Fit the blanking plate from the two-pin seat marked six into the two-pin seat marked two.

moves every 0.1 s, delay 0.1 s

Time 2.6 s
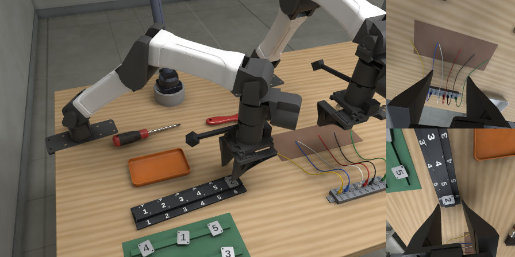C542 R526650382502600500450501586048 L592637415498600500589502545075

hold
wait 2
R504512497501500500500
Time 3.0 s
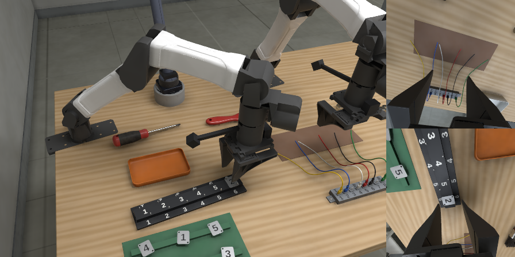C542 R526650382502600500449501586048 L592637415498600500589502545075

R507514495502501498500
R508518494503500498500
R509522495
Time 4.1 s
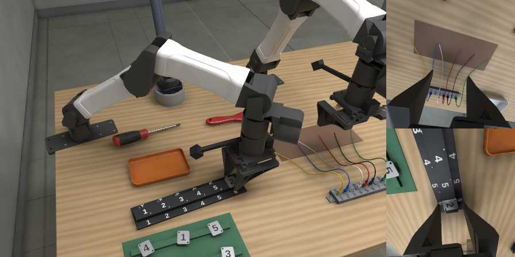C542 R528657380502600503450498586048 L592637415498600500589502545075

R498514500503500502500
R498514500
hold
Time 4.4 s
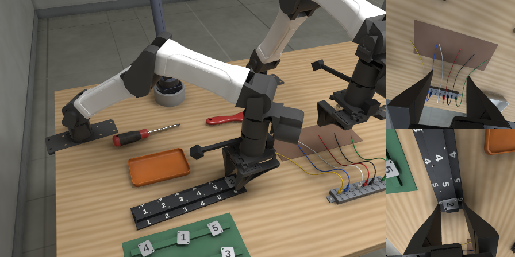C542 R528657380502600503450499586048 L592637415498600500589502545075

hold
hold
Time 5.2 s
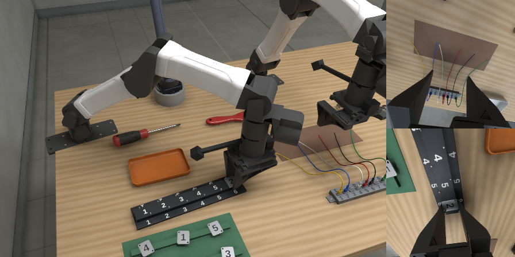C542 R528658380502600504450498586032 L592637415498600500589502545075

R501495500499500499494
R501494500
R501493500
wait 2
R501489499
R500486500
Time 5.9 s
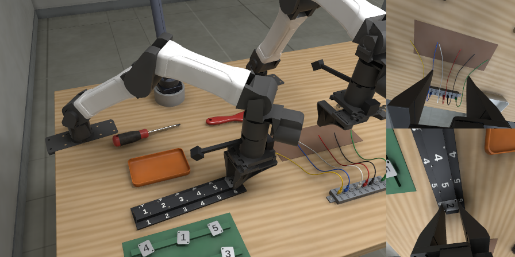C542 R528658380502600503449498586031 L592637415498600500589502545075

R499487500500500500500
R497488500500500501500
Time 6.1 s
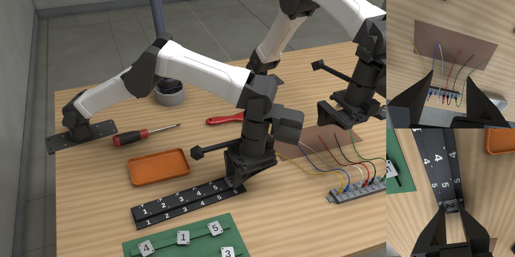C542 R528657380502600503449498586031 L592637415498600500589502545075

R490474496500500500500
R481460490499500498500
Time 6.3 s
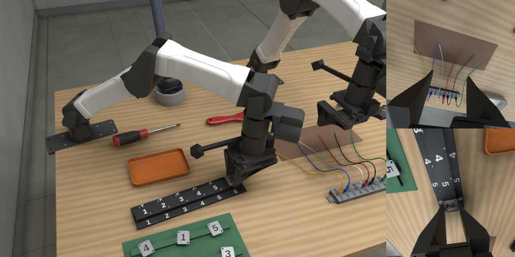C542 R528656380502600503449498586031 L592637415498600500589502545075

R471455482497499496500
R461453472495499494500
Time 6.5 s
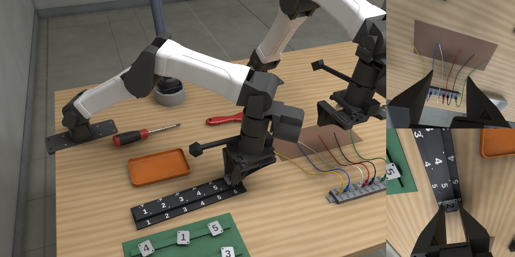C542 R526655380500600504450497586031 L592637415498600500589502545075

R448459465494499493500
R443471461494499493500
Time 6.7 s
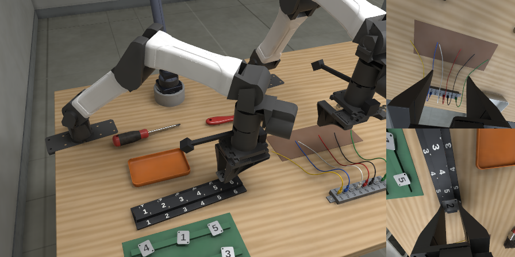C542 R520649377501600503450498587031 L592637415498600500589502545075

R442485461494498494500
R445494463
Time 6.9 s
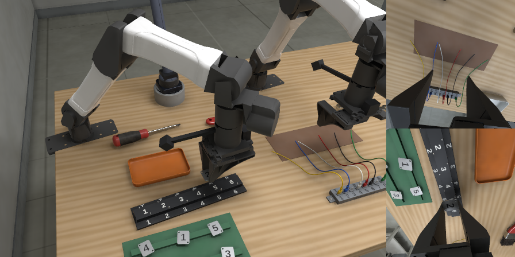C542 R510644372503600502451500587031 L592637415498600500589502545075

R454499468496496494500
R462500474497496493500
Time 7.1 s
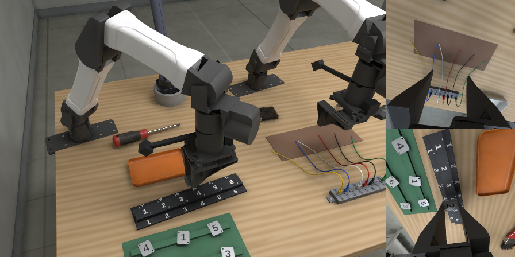C542 R501645368503600501452500588031 L592637415498600500589502545075

R472500478497496492500
R481502483498496493500
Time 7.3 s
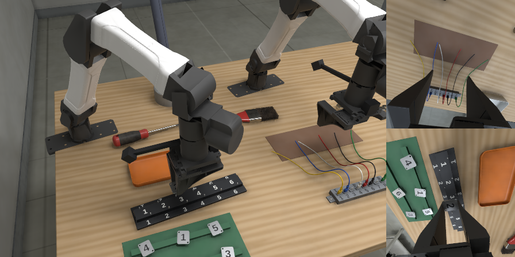C542 R494646364504600501452501588031 L592637415498600500589502545075

R489511488500496496500
R494521493502496499500
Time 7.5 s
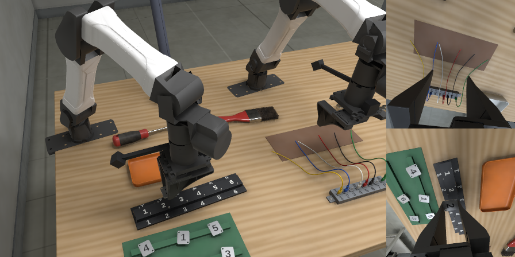C542 R491646362505600500451502587031 L592637415498600500589502545075

R498523496
R500522499
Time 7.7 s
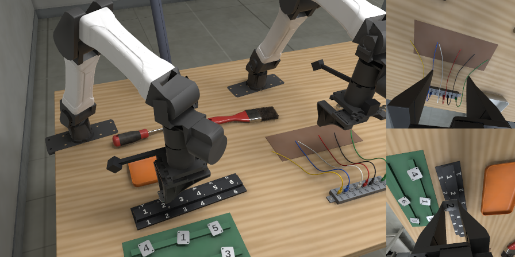C542 R490648361505600501450502587031 L592637415498600500589502545075

hold
hold
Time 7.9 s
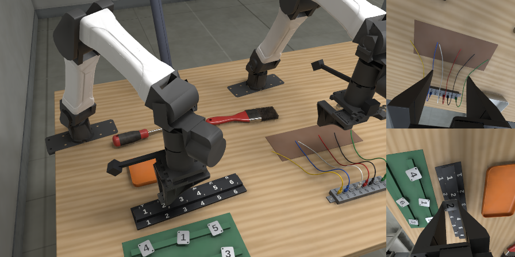C542 R490650361506600501449502586031 L592637415498600500589502545075

hold
hold
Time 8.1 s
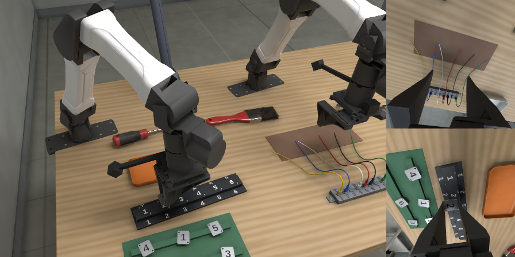C542 R490650361506600501449503586031 L592637415498600500589502545075

R499511500503499501500
hold
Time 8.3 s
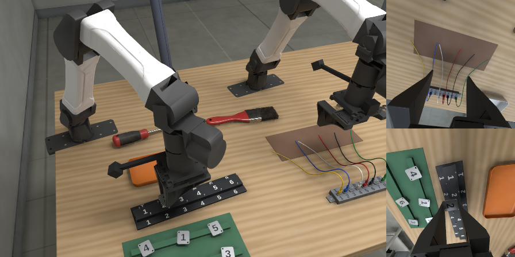C542 R490650361506600500449503586031 L592637415498600500589502545075

hold
hold
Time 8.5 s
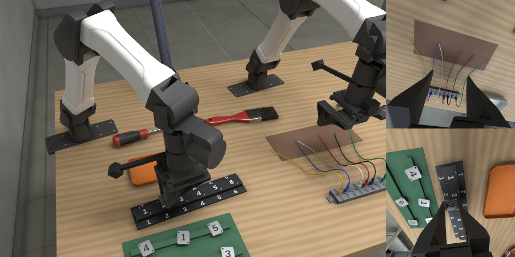C542 R490651361506600501449503586031 L592637415498600500589502545075

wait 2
R497512502503502501500
R495516505503503502500
R496520508
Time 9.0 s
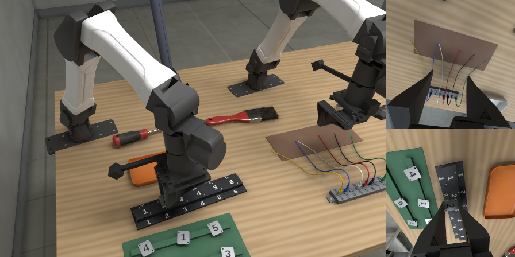C542 R490651361506600501449502586031 L592637415498600500589502545075

R496523512504502503500
R498520511
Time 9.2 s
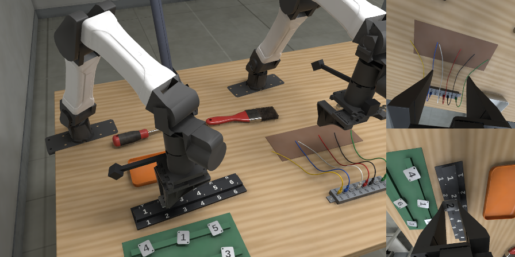C542 R490652361505600501449502586031 L592637415498600500589502545075

R500516508
hold
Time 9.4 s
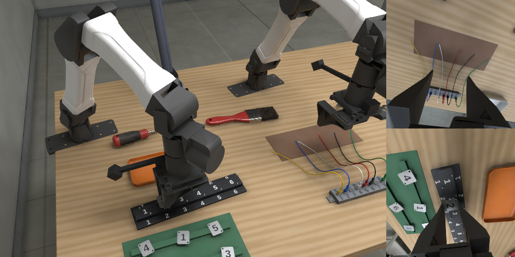C542 R489654362504600502450500586031 L592637415498600500589502545075

hold
hold
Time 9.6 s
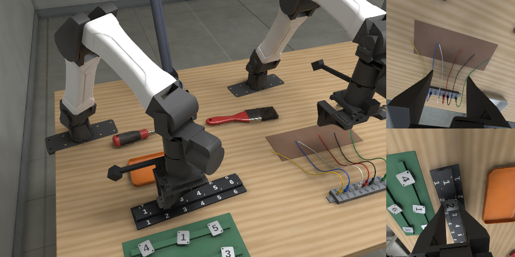C542 R489655362504600502450500587031 L592637415498600500589502545075

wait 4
R500511505503500502500
R500512505
R500514505503500503500
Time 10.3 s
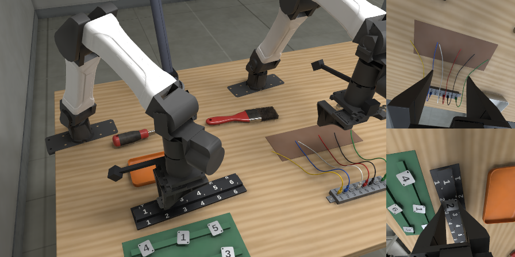C542 R489655362504600502450500587031 L592637415498600500589502545075

R500516505503500503500
R499515505503500503500
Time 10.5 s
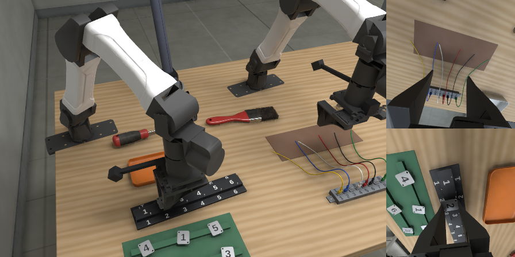C542 R489655362504600503450499587031 L592637415498600500589502545075

R500515505503500503500
R500514505503500503500
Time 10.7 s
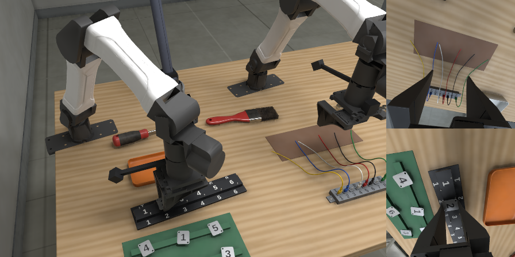C542 R489657363502600503450498587031 L592637415498600500589502545075

R500515505503499503500
R502515504503498502500
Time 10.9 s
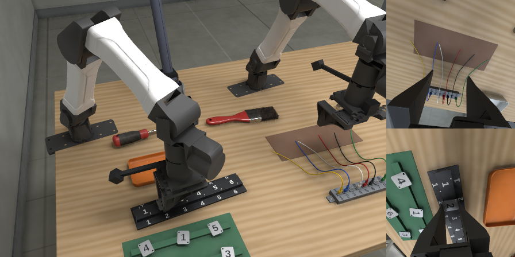C542 R489657363502600504450497587031 L592637415498600500589502545075

R503515502502497502500
hold
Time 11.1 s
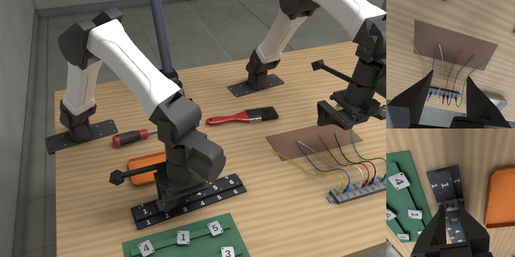C542 R489659363501600505450496586031 L592637415498600500589502545075

hold
hold
R503512502502497501500
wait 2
R501508501501499501518
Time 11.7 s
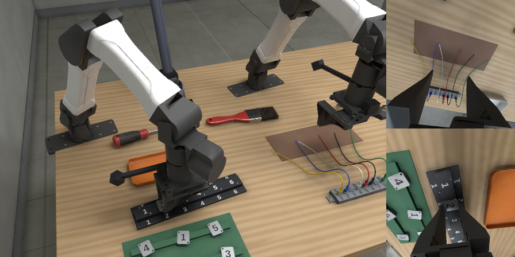C542 R489659363501600505450496586031 L592637415498600500589502545075

R499504500501501501525
R498503499
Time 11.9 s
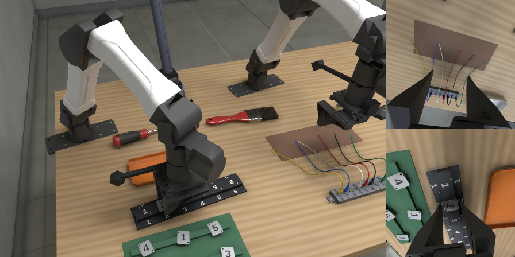C542 R488659363501600505449496586053 L592637415498600500589502545075

R499500499500501500500
R502490498498501498500
R505479497496501495500
R505468496
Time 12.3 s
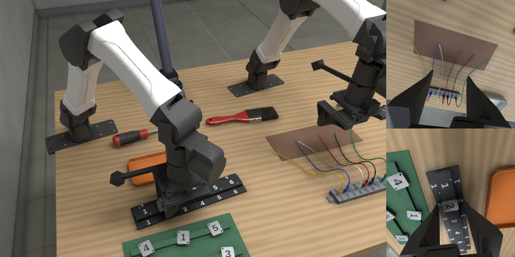C542 R488659363500600505450496586056 L592637415498600500589502545075

R504456496
R503445497
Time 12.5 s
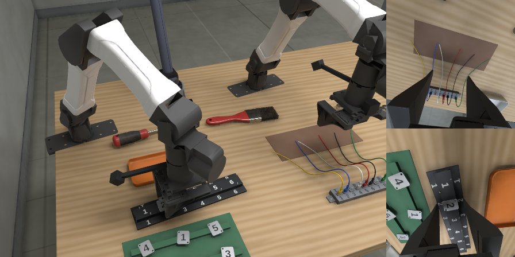C542 R488657363501600504450497586056 L592637415498600500589502545075

R502439499498500497500
R498441502
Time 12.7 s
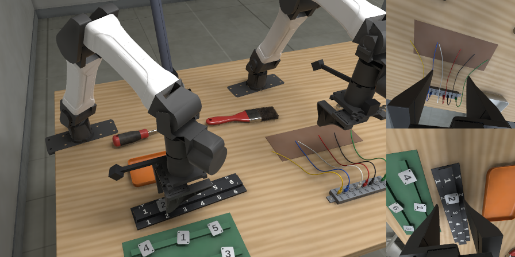C542 R490651361504600502450500587056 L592637415498600500589502545075

R494448505
R492461507
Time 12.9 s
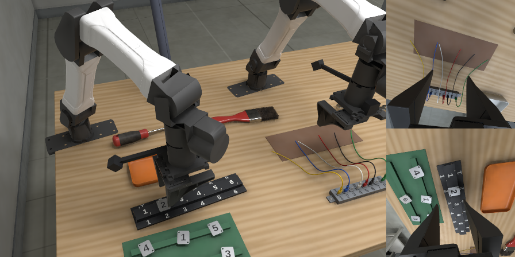C542 R491644361505600501450502586056 L592637415498600500589502545075

hold
hold
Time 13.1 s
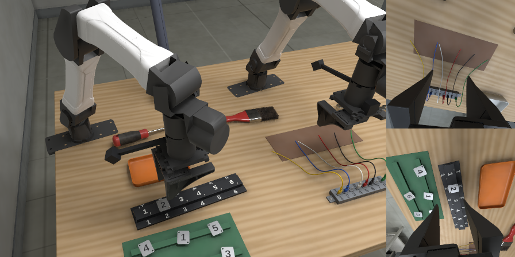C542 R490639361504600502450501586056 L592637415498600500589502545075

hold
R499488502499501499500
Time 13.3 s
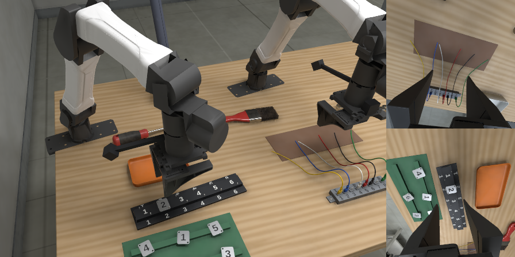C542 R488639362502600503450498586056 L592637415498600500589502545075

hold
hold
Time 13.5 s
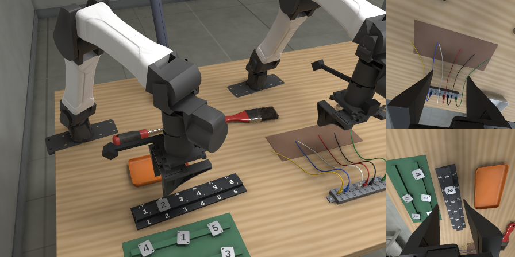C542 R488639363502600504450498586056 L592637415498600500589502545075

hold
hold
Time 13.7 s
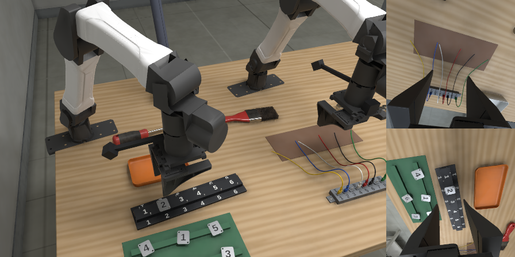C542 R488639363502600504450497586056 L592637415498600500589502545075

hold
hold
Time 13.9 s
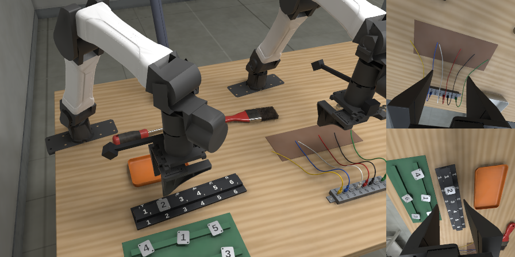C542 R488639363502600504450497586056 L592637415498600500589502545075

hold
hold
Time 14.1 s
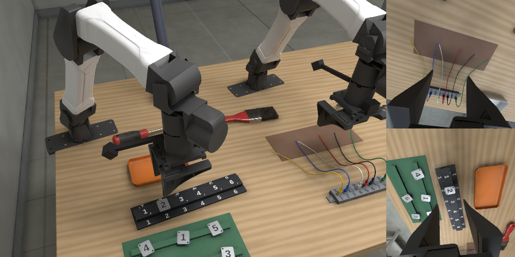C542 R488639363502600504450497586056 L592637415498600500589502545075

done
